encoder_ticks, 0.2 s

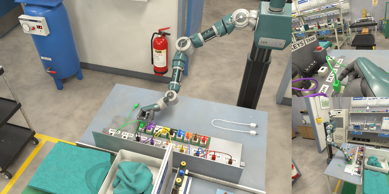R joints 39 59 -64 64 -6 -48 160, 621 -583 851, 74 -14 -66, -2 -98 18, 14, tips 16 28 124, 15 70 126, 6 43 68, -10 41 60, -22 41 54. Torso joints 751. Base. Camera 1561 -187 2003, -68 -27 -68, -32 95 -5
2487,2717,1321,2778,1978,1506,3866,14,16,28,124,15,70,126,6,43,68,-10,41,60,-22,41,54,751,0,0,2048

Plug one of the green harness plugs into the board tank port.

2486,2725,1322,2793,1983,1499,3862,20,13,21,125,15,69,125,6,43,73,-10,40,64,-21,40,57,751,0,0,2048
